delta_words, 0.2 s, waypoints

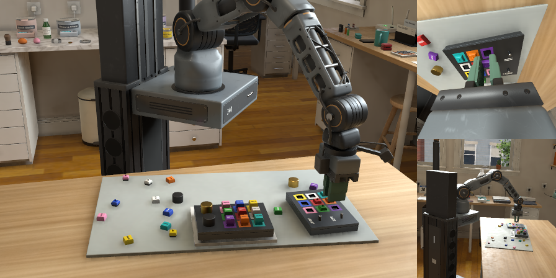R 285 525 964, 0 100 0, 18 0 -98, 14. Base. Camera 1392, 0 38 92, 100 -1 0

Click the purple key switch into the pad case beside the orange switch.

R right 6 down 4 near 2 tipaway 0 close 14 B500500500
